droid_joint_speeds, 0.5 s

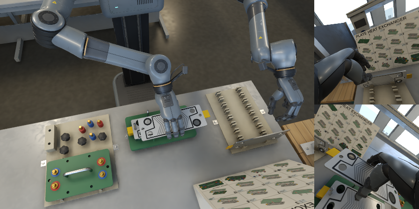R joints 82 37 -92 96 38 -61 101, 654 44 152, 13 12 -98, 99 -4 12, 89, tips 17 -10 123, 28 97 124, 6 94 125, -17 98 121. L joints 41 73 -47 88 54 -35 57, 724 400 185, 29 -23 -93, -93 -28 -22, 17, tips 16 -30 123, 25 -63 124, 6 -63 124, -13 -40 66. Torso joints 624. Base. Camera 942 -108 803, -50 14 -86, 24 97 2

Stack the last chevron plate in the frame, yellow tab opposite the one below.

[-0.03, 0.06, -0.07, 0.04, -0.10, 0.00, -0.07, 0.23, 0.000, 0.000, 0.000, 0.000, 0.000, 0.000, 0.000, 0.000, 0.000, 0.000, 0.000, 0.000, 0.44, -0.39, -0.28, -0.74, 0.45, -0.18, -1.16, 0.82, 0.000, 0.000, 0.000, 0.000, 0.000, 0.000, 0.000, 0.000, 0.000, 0.000, 0.000, 0.000, 0.001, 0.000, 0.000, 0.000]
